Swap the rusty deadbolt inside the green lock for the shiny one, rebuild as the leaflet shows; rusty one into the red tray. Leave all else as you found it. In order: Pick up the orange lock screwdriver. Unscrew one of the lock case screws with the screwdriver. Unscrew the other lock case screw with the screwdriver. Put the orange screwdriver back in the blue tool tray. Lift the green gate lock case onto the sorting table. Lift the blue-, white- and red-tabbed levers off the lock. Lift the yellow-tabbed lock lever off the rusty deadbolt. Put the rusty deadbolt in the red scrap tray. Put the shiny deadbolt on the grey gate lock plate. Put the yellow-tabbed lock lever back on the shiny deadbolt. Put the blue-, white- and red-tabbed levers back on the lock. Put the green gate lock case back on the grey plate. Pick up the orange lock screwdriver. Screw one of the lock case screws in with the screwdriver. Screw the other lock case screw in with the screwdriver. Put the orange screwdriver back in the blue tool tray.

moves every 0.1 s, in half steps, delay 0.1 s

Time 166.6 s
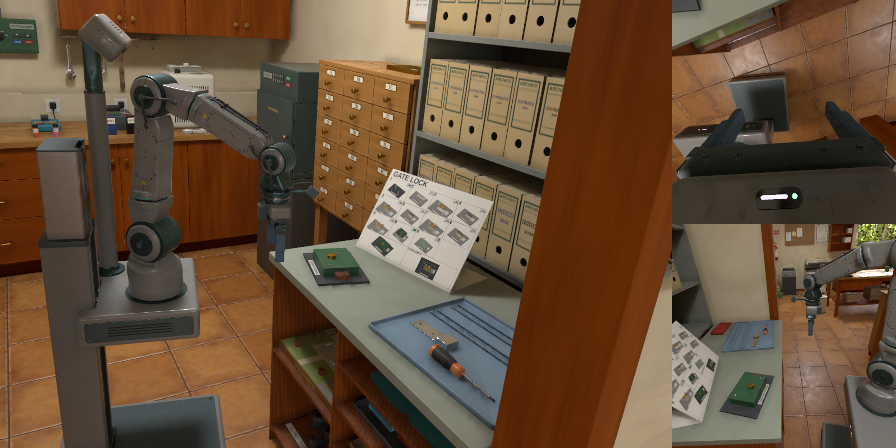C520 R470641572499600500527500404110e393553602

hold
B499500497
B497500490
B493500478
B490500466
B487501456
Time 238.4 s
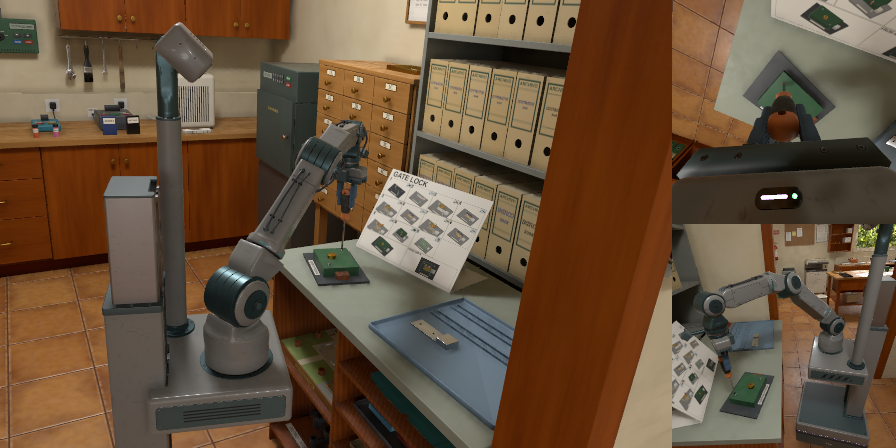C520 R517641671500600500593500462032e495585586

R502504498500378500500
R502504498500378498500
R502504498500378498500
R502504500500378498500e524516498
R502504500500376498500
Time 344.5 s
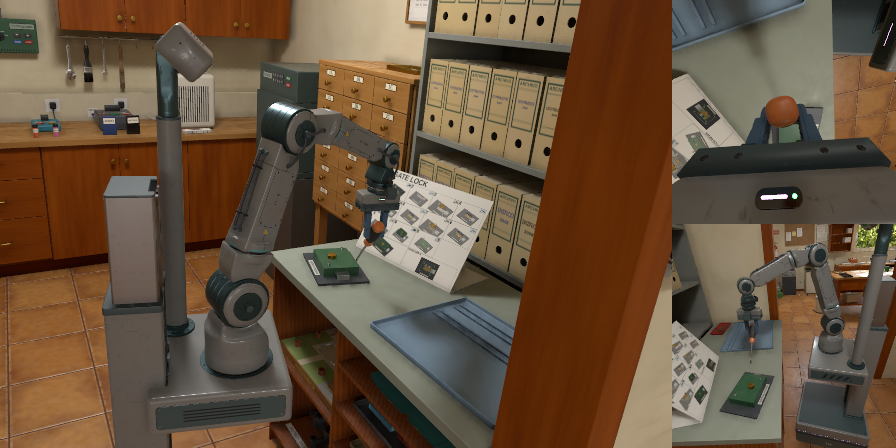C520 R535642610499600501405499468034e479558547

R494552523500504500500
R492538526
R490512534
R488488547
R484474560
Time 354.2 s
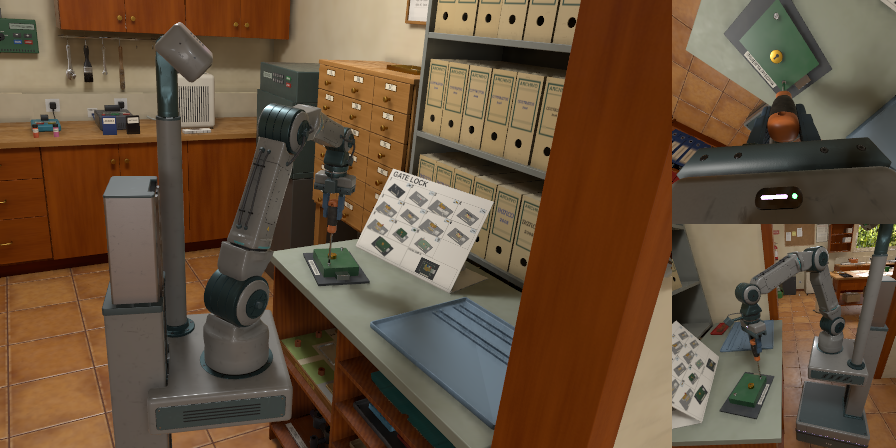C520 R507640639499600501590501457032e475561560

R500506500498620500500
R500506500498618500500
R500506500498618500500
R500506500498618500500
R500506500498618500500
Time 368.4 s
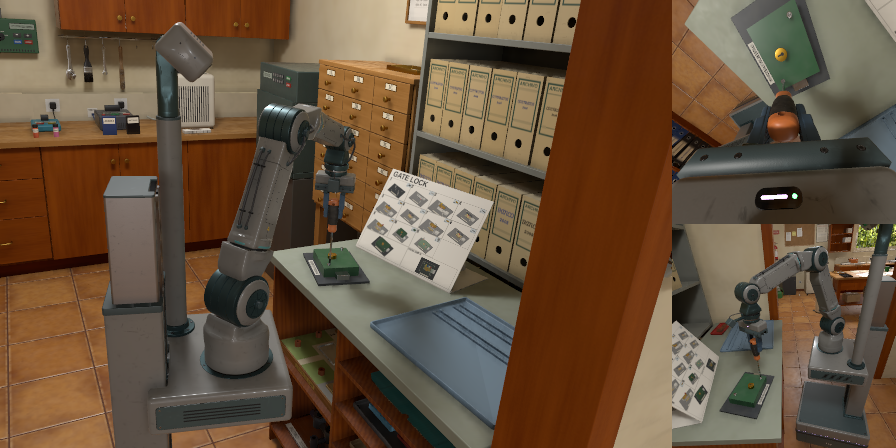C520 R507639639500600500600500498032e475561560

R500498500502378498500
R500500502500378498500
R500500502500380500500
R500500502500380500500
R500500500500388500500
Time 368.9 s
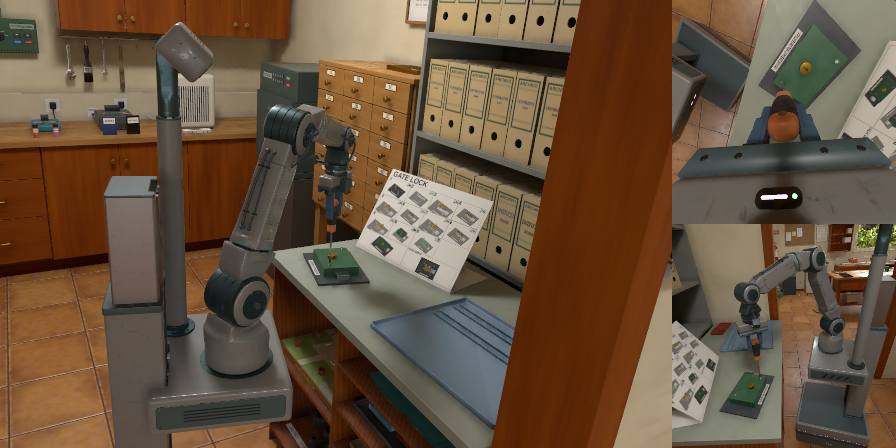C520 R508639640500600500546500589032e478561559

R500506500500428500500
R500512500500482500500
R500510498500544500500
R502506498500594500500
R502506498500618500500
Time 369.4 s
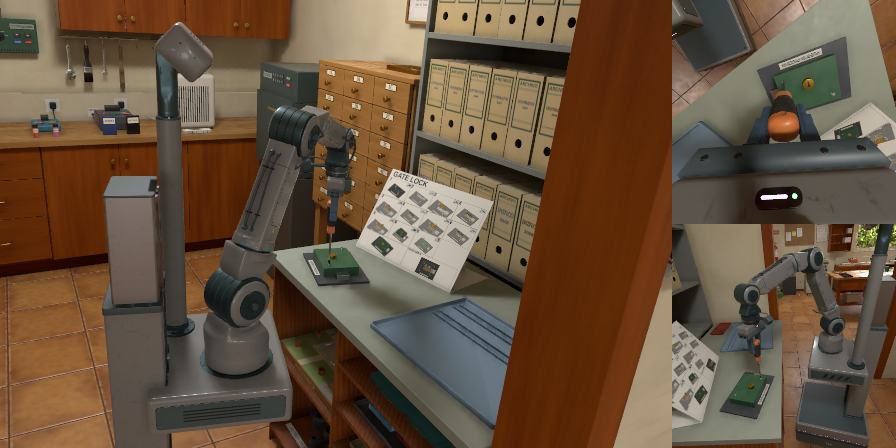C520 R507640640499600500507500600032e480562559

R502506498498622500500
R502506500498622500500
R500506498498622500500
R500506498498624498500
R500506498498624498500
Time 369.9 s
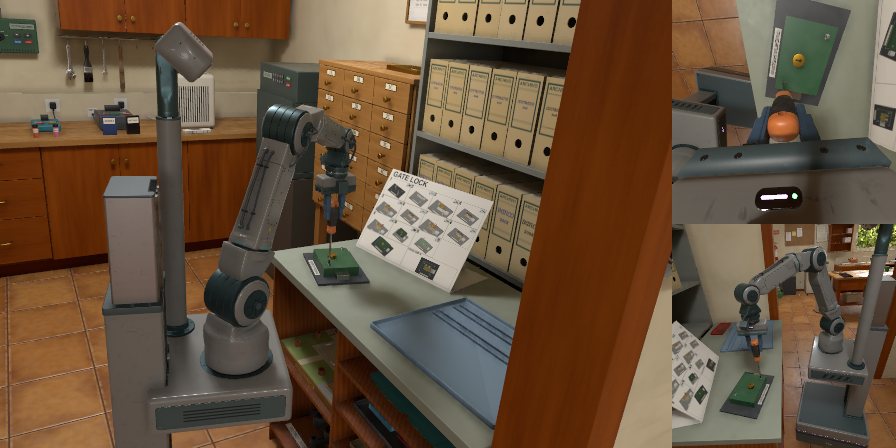C520 R507640639499600500592501540032e476561560

R502506498498622500500
R502506498500622500500
R500506498498624498500
R500506500498624498500
R502506500498624500500
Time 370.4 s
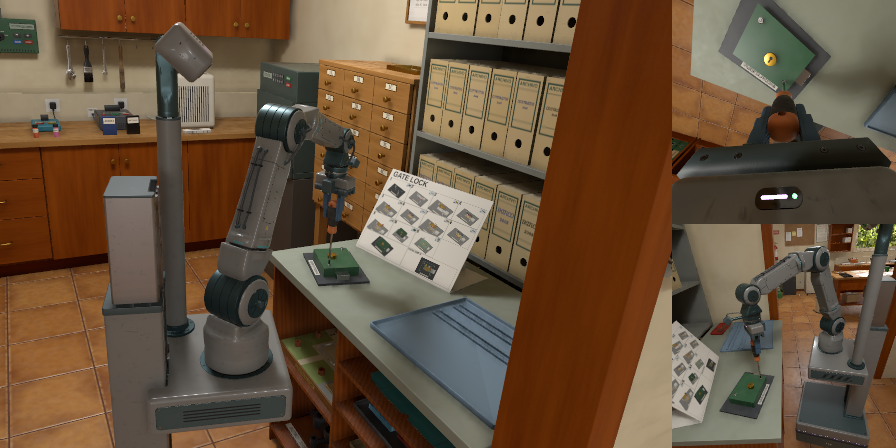C520 R507640639499600501577501436032e473561561

R502506500498622500500
R500506500498622500500
R500506500498624498500
R500506500498624498500e480500512
R502506500498622500500
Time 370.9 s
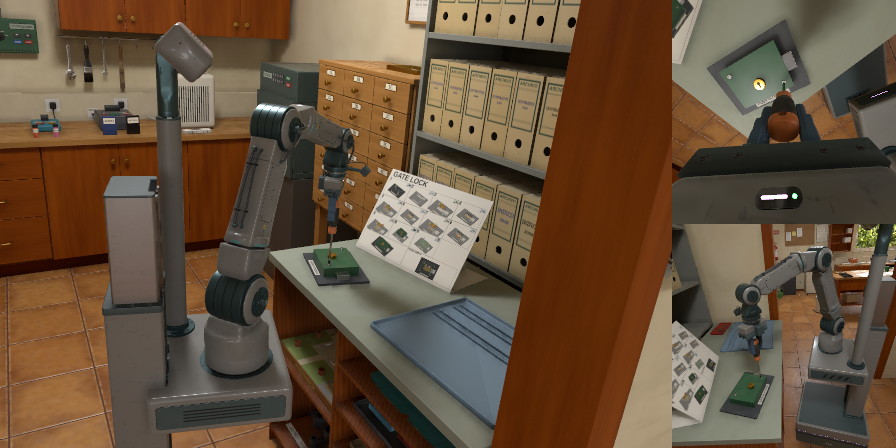C520 R507641640499600501476501403032e470561563

R502506500498622500500
R502506500498624500500
R502506500498624500500
R502506500498614500500
R502506500500574498500
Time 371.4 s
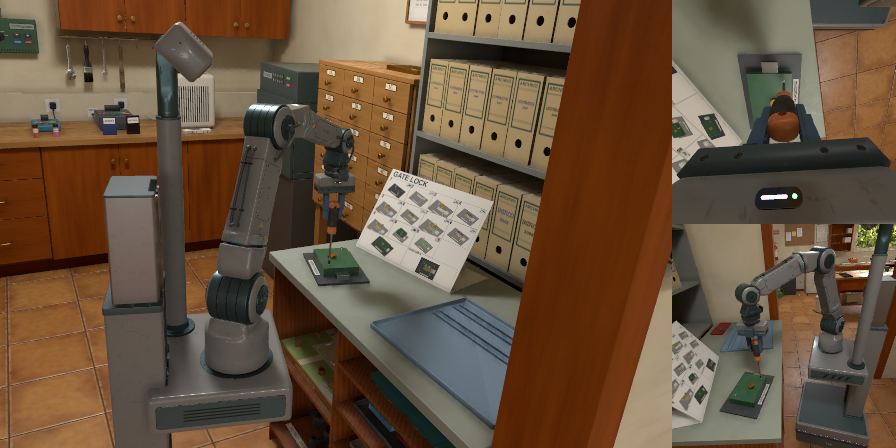C520 R507641640499600501402499478032e466561565

R500506498500530498500
hold
hold
R502498500
R502492500498492500500
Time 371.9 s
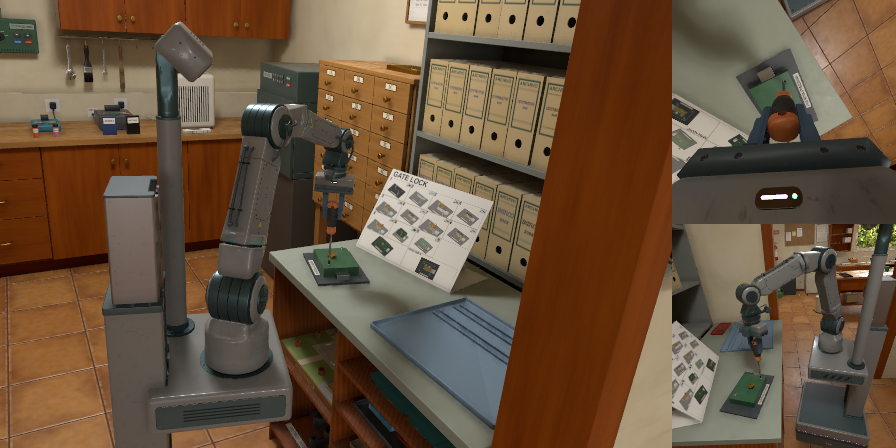C520 R507641640500600501401500510032e465561565

R502490498500452498500
R500492498500408498500
R498498498500384500500
R500500498500380500500
R500498498500380500500
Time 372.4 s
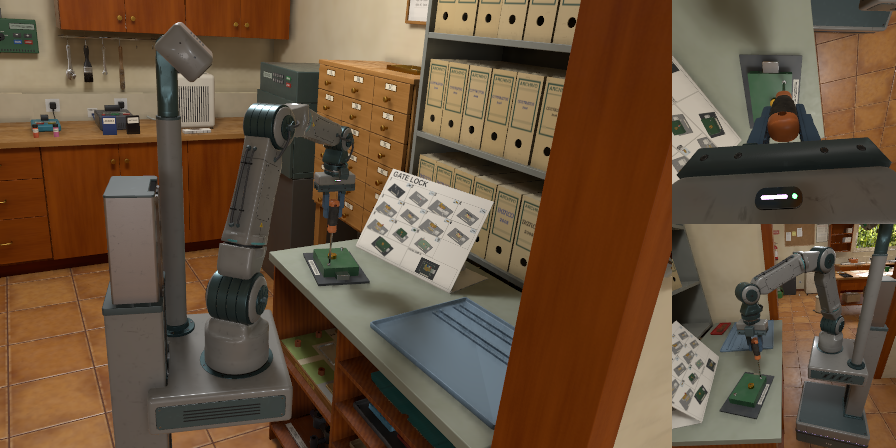C520 R507640640500600500411500455032e467561564

R500498498500380500500
R500500498500380500500
R500500498500380500500
R500500498500380498500
R502500500500378498500
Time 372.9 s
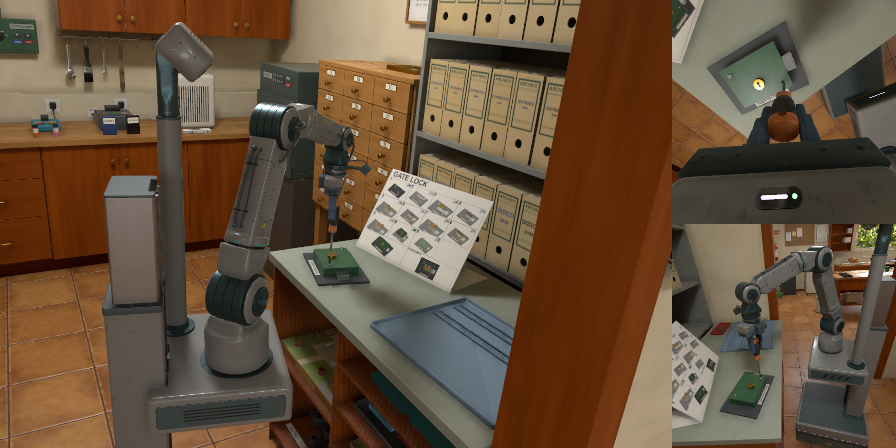C520 R507639639500600500500500400032e470561562

R502498498500378500500
R502500498500380500500
R502500500500380500500
R502500500500380500500e506502499
R502498500500380500500
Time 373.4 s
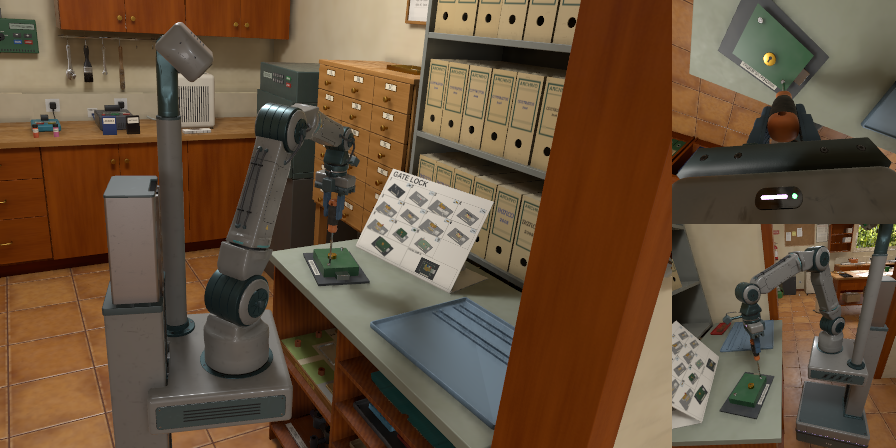C520 R507639639500600500590500456032e473561561

R500498502500380498500
R502500502502380498500
R502500500502378500500
R502498500500378500500
R500498502500380498500
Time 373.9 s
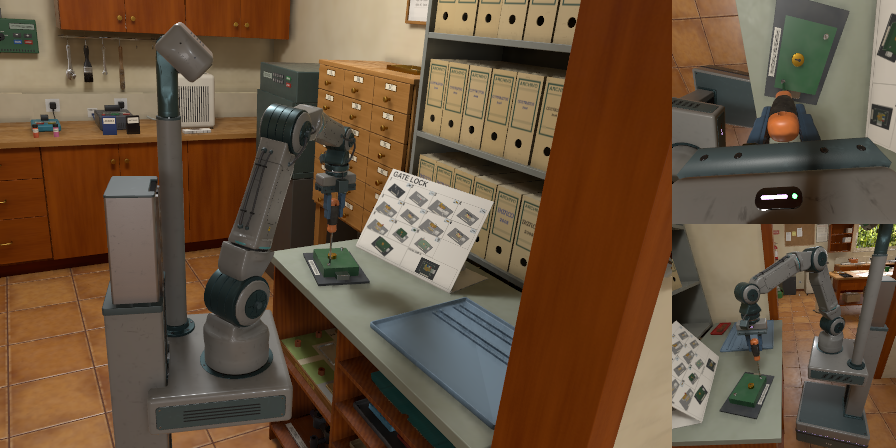C520 R508639639500600500580500561032e476561560

R498500502500380498500
R498502500500388500500
R500508500500428500500
R500512500502482500500
R500512500502546500500
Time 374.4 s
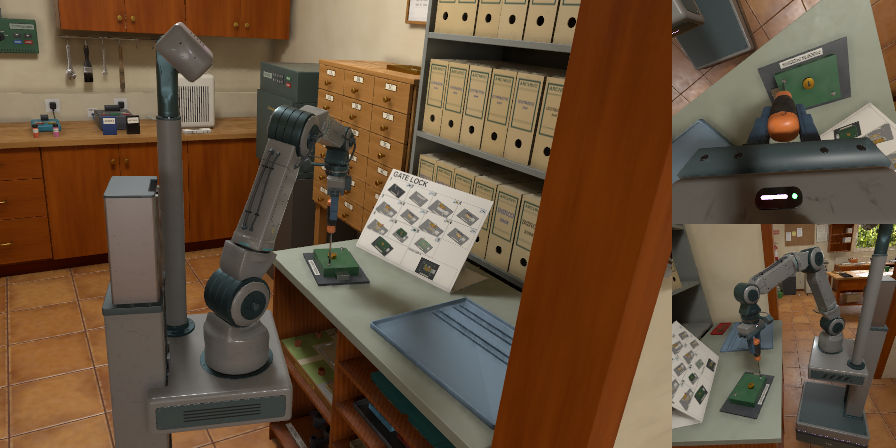C520 R508640640500600500495500600032e480562559

R502512500500594502500
R502512500500618502500
R500506498498622500500
R500506498498624500500
R500506498498624500500
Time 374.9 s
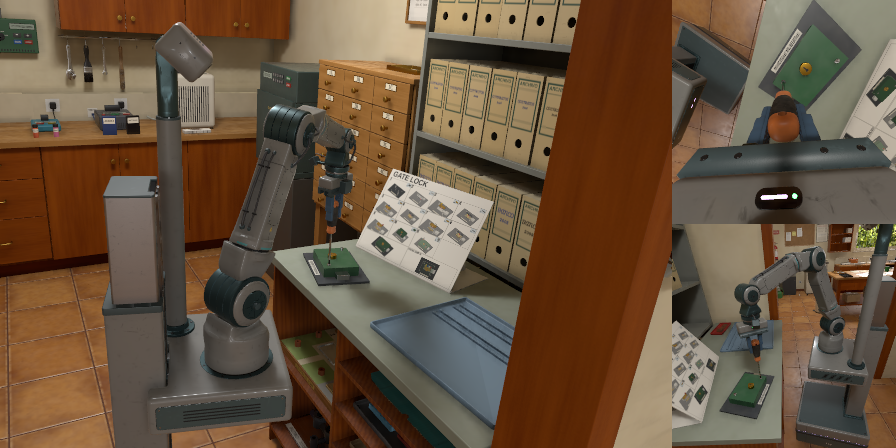C520 R508641639500600501566500576032e477561560

R500506498500624500500
R500506498500622500500
R500506498500622500500
R500506500500624500500
R500506500498624500500
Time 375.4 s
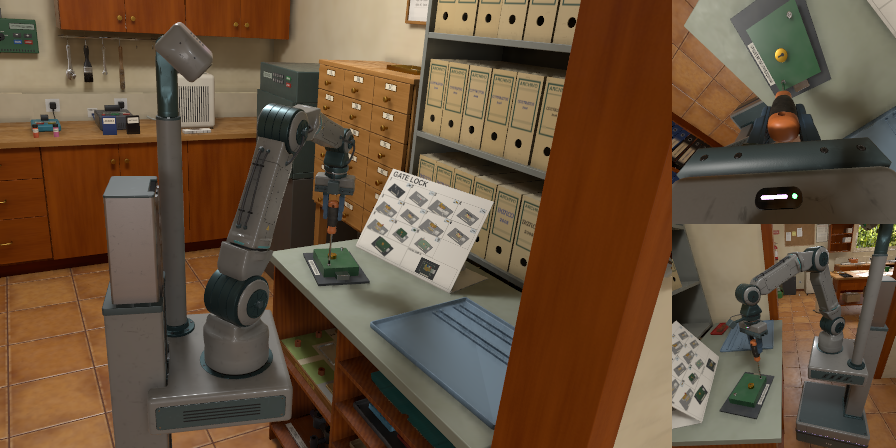C520 R507641639500600501597501475032e474561561

R500506500498624500500
R500506500500624500500
R500506500500624500500
R502506502500624500500
R502506502498622500500e482502511
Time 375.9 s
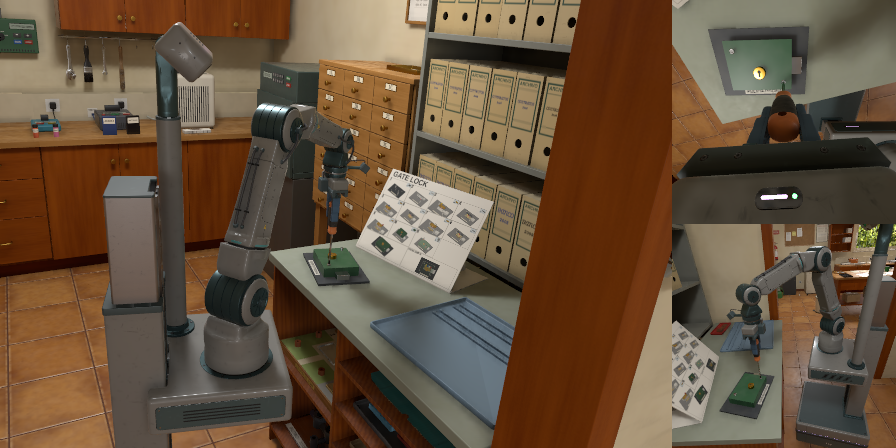C520 R507641639499600501520501402032e471561562

R502506502498622498500
R500506500498624498500
R502506500500624498500
R504506499500624500500
R504506499498624500500
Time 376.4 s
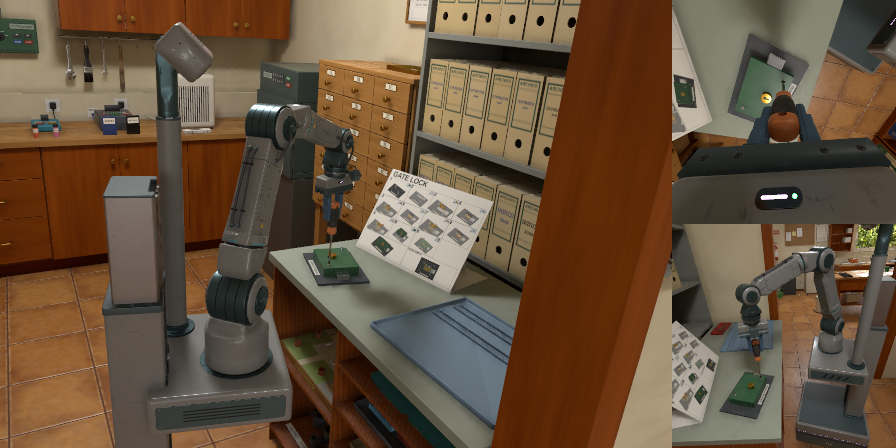C520 R507641640499600501422500438032e467561564

R502506500498616498500
R502506500498574498500
hold
hold
R502506498500502498500
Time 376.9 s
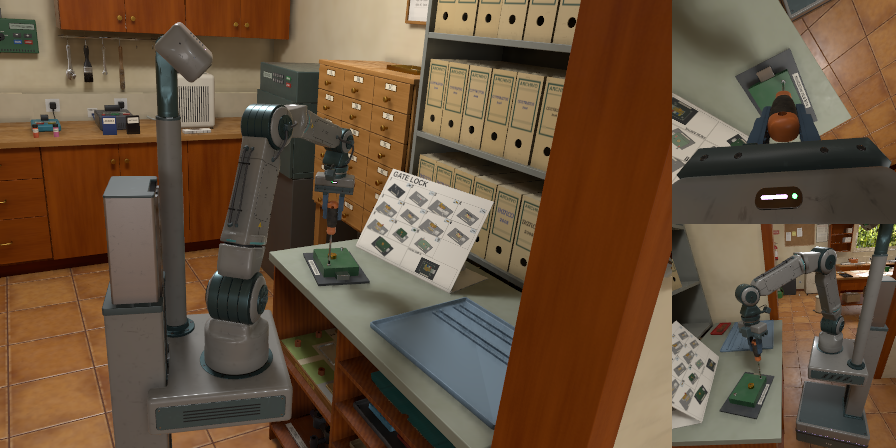C520 R507641640499600501400499509032e465561566

hold
hold
R502498500498502498500
R502492500498494498500
R502490498500452498500
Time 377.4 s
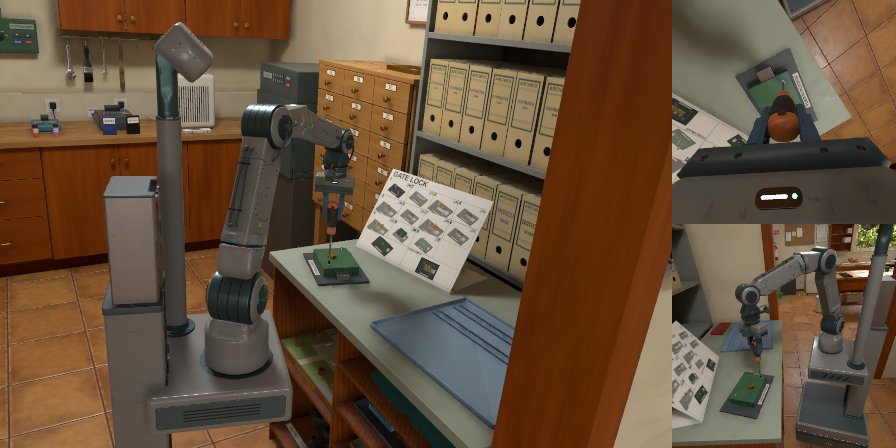C520 R507641640499600501400499510032e465561566

R499490496500408498500
R498498498500386498500
R498500500500380498500
R500498498500378500500
R499498496500380500500
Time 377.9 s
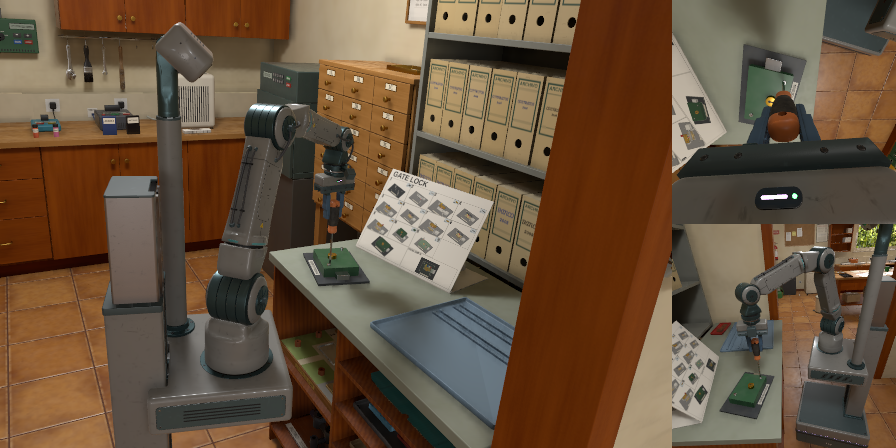C520 R507640640500600500423500437032e467561564

R502500498500380500500
R502500498500380500500
R502500498500380500500
R502500498500380500500
R500500498500380500500
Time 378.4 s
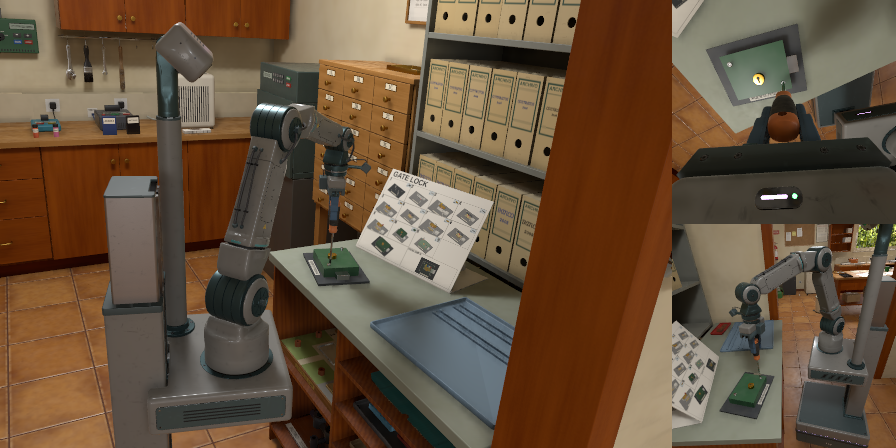C520 R507640639500600500522500402032e470561562

R502500500500378500500e506500497
R502500500500378498500
R502498500500380498500
R502498500500380500500
R502500500500380500500
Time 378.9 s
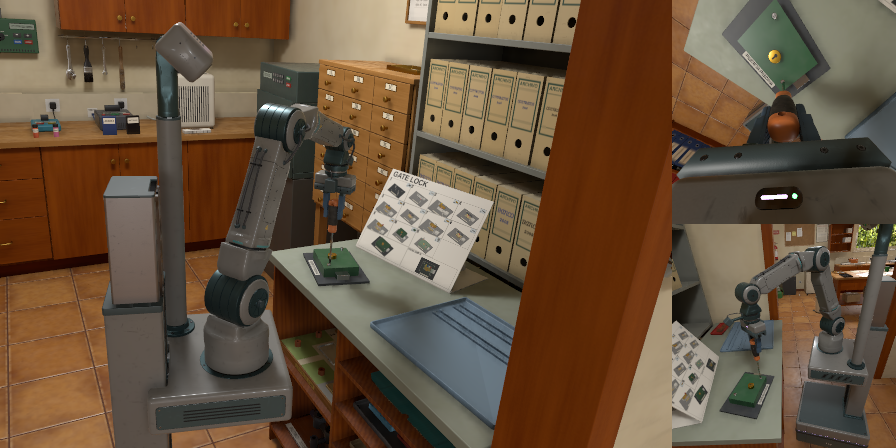C520 R507640639500600500597500476032e473561561

R500500502502380500500
R500498502502380500500
R502498500500378498500
R500500500500378498500
R498500502502380500500
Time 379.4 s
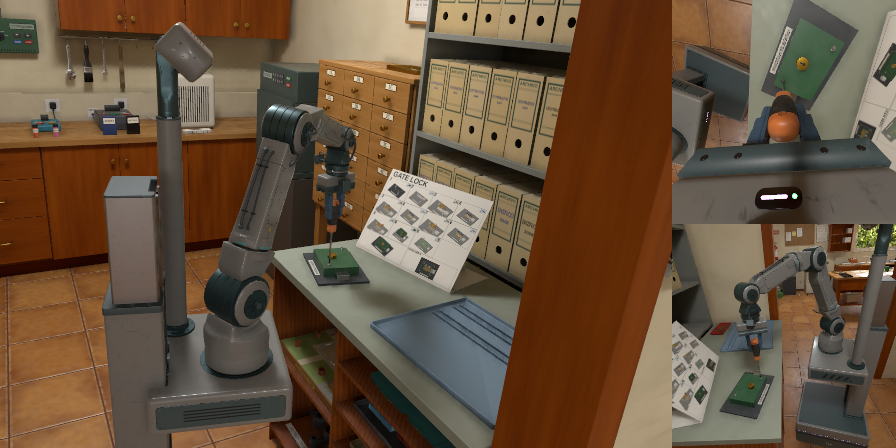C520 R508640639500600500564500577032e477561560

R500500502502388500500
R500506500500428500500
R500512500500482500500
R500510500500546500500
R502506498498594500500
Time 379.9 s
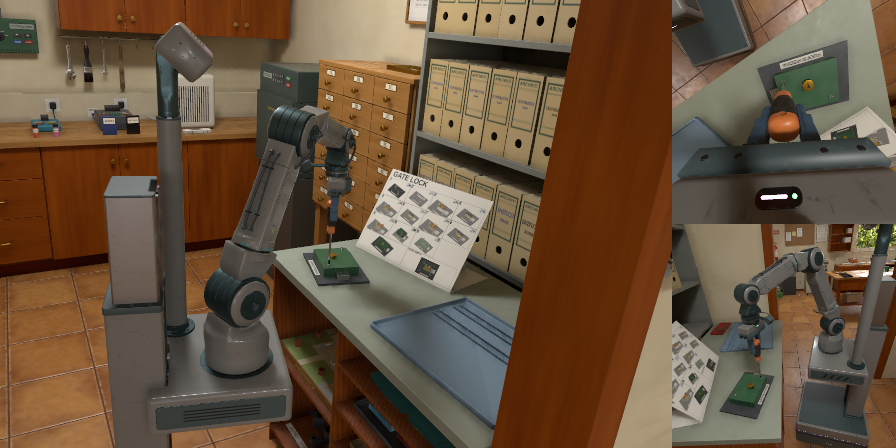C520 R508641640499600501496499600032e480562559

R500506498498616500500
R500506498498622500500
R500506498500622500500
R500506498500622500500
R500506498500624500500
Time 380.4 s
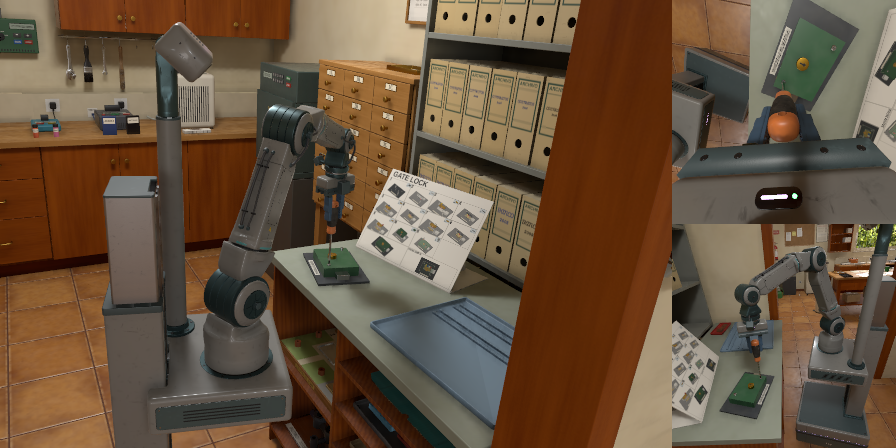C520 R507641639500600500581500559032e476561560

R500506498498624500500
R500506500498622500500
R500506500500622500500
R500506498500622500500e481498509
R500506500500624500500
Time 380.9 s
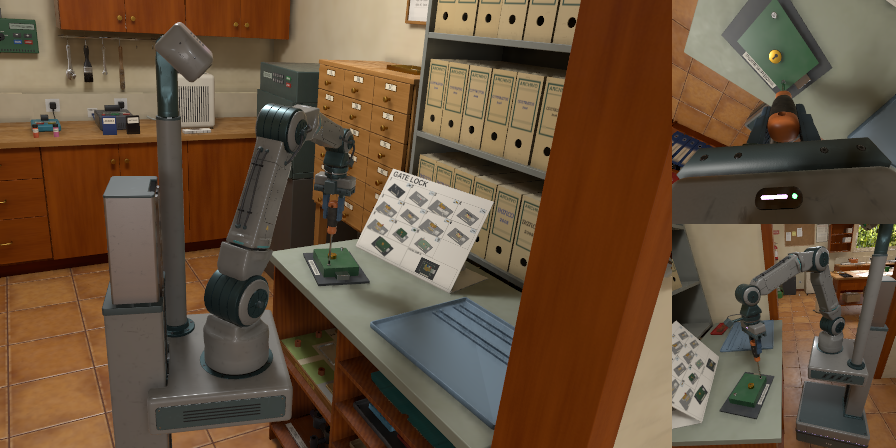C520 R507641639500600500589501454032e473561561

R500506500498624500500
R502506502498622500500
R502506500500622500500
R500506500498624498500
R500506500498624498500
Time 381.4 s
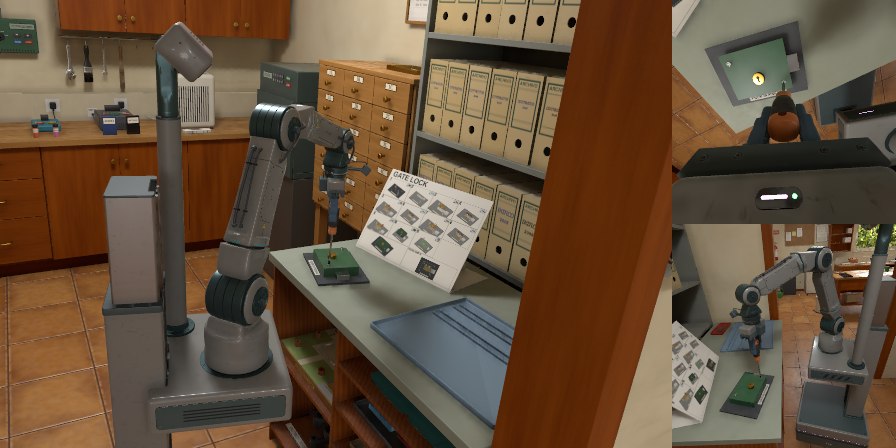C520 R507641639499600501499501400032e469561563

R502506502498622500500
R504506499498622500500
R502506500498624500500
R502506500498624498500
R502506500498614498500
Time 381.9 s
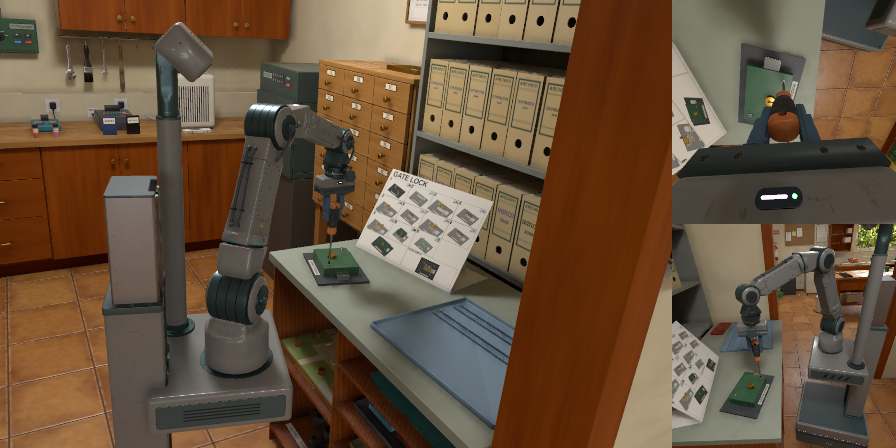C520 R507641640499600501410499457032e466561565

R502506500498572498500
R502506500498528498500
hold
hold
R502498498
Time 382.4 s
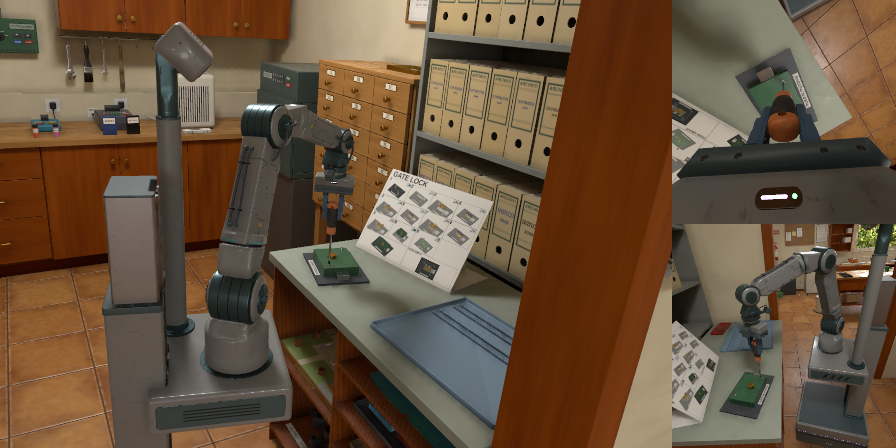C520 R507641640499600501400499510032e465561566

R502492498500494498500
R502490498500452498500
R501492496500408498500
R500498498500384498500
R500500498500380500500
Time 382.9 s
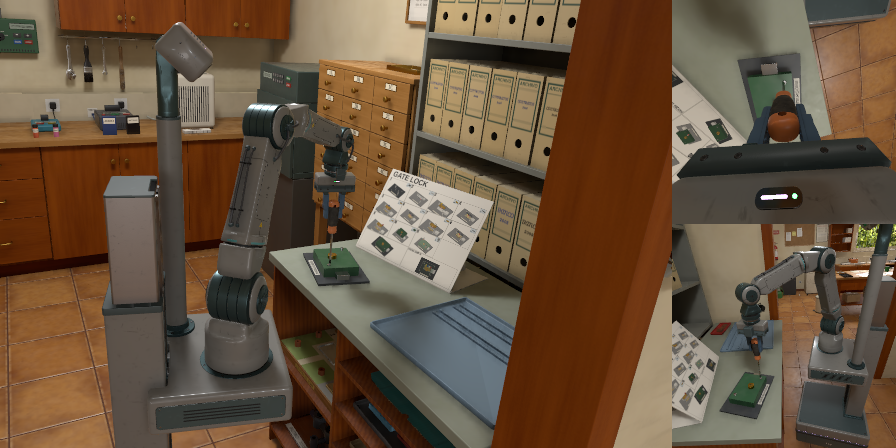C520 R507640640500600500406500466032e466561565

R500498498500380500500
R500498498500380500500
R500500498500380500500e506500497
R500500498500380500500
R500500498500380498500
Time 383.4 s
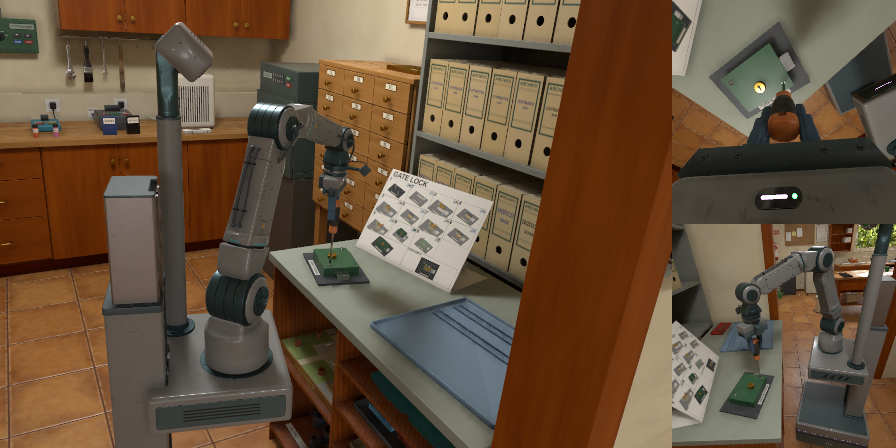C520 R507640639500600500489500401032e469561563

R502498498500380498500
R502500498500378500500
R502500500500378500500
R502500500500380500500
R500498500500380498500
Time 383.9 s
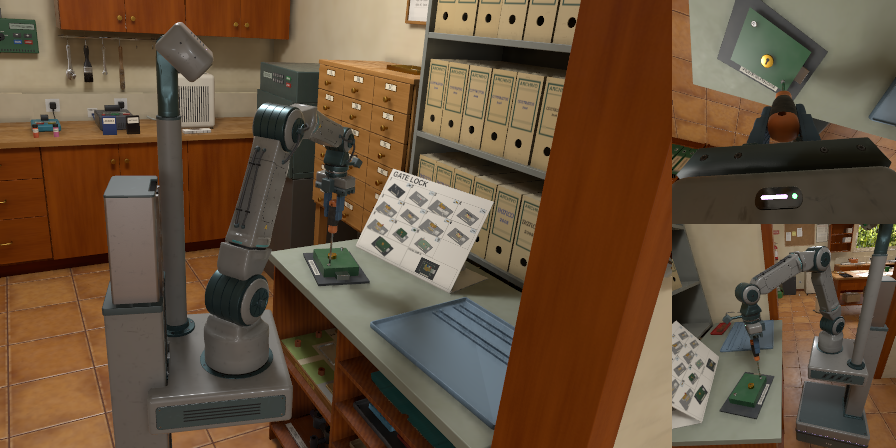C520 R507640639500600500584500446032e472561561

R502500500500380498500
R502500500500380500500
R502500502500380500500
R500498502502380500500
R500498502502378498500
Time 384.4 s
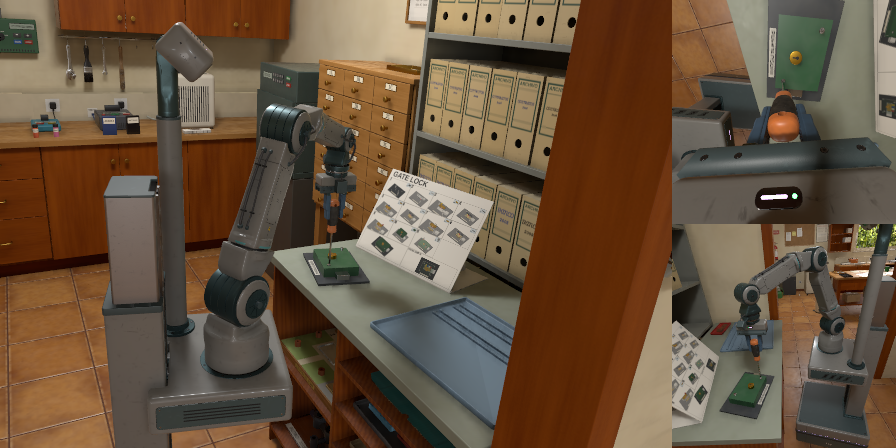C520 R508640639500600500586500551032e475561560

R500500500502378498500
R500500502500380500500e508502499
R500500500500388500500
R498506500500428500500
R500512500
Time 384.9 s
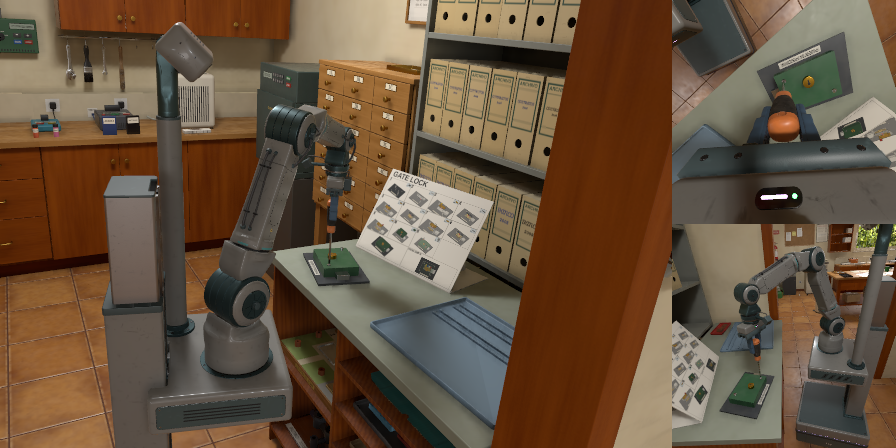C520 R508640640500600500498500600032e478561559

R500510500500496500500
hold
hold
R502506498498548500500
R502506498498594500500
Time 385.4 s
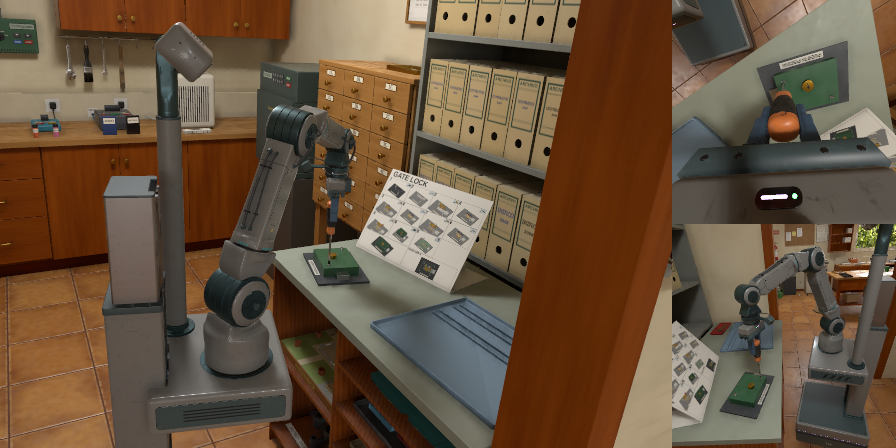C520 R507641640500600501496499600032e479562559

R502506498498612500500
R500506498498614500500
R500506498500616500500
R500506498500616500500
R500506498498616500500
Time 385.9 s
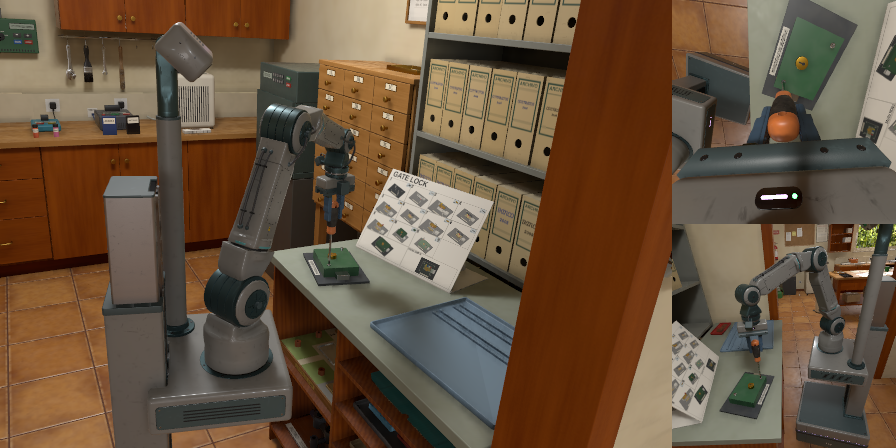C520 R507641639500600501583500556032e476561560

R500506500498616500500
R500506498500616500500
R500506498500616500500
R500506500500616500500
R500506500498612500500
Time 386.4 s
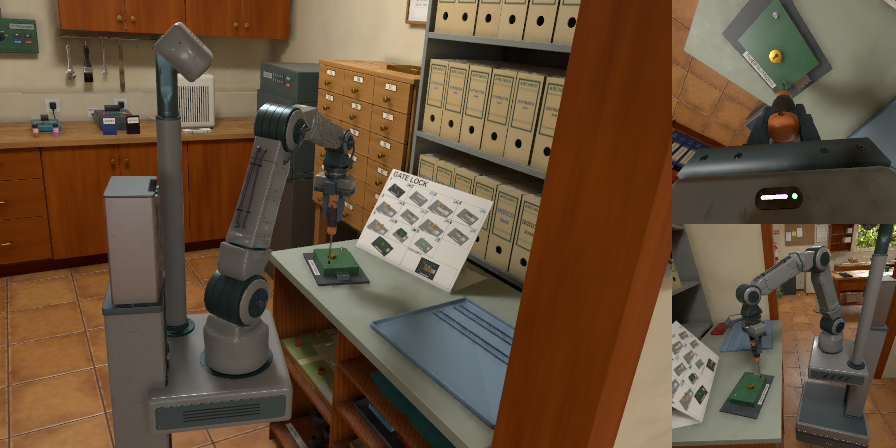C520 R507641639500600501590501456032e473561561

R502506500498592500500
R502506500500574500500
R502506500500564500500
R500506500498562498500
R500506502498562498500
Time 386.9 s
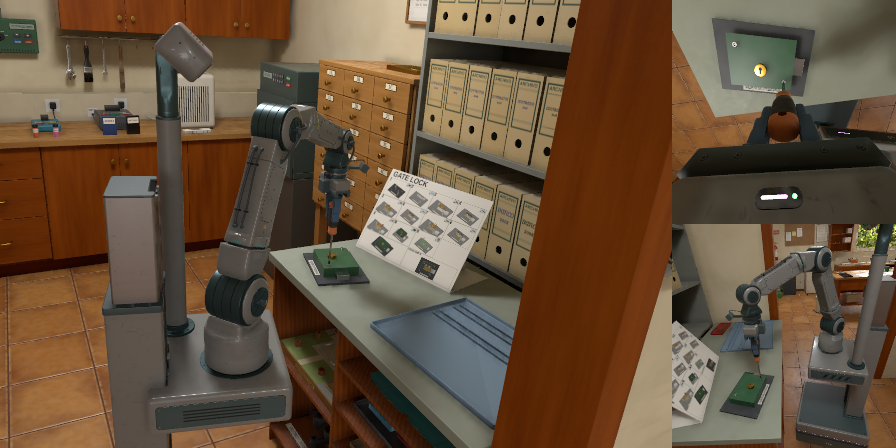C520 R507641639499600501538501407032e471561562

R502506500498558498500
R502506500500546500500
R504506499500532500500
R500500500500490500500
hold
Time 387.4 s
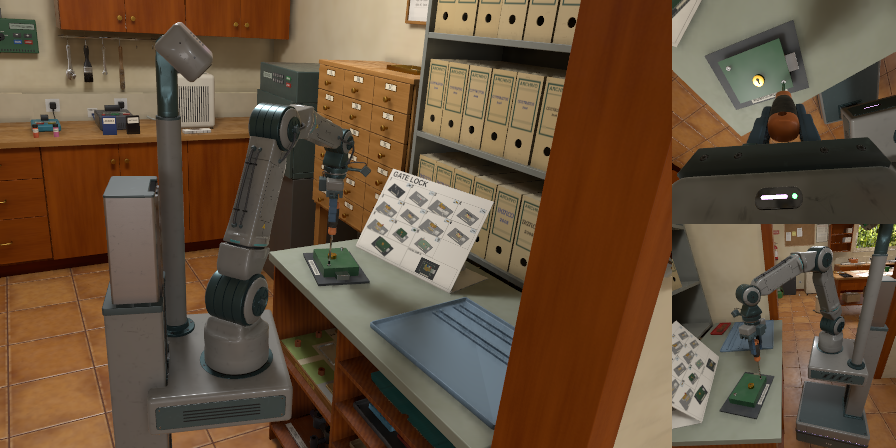C520 R507641639499600501503501400032e470561563

hold
hold
R500500500500502500500
R500496500
R502484500500500498500
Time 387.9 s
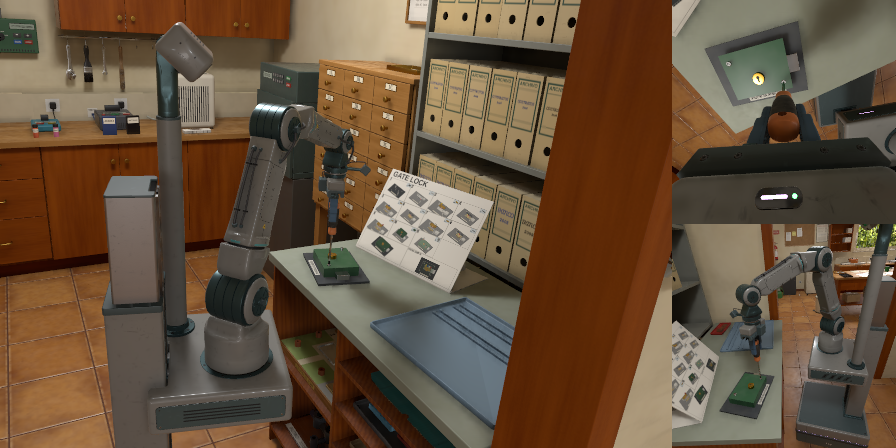C520 R507641639499600500510501401032e470561563

R502476502500494498500
R503480504498480498500
R506488509498462500500
R507492515500442500500
R510494521500424500500
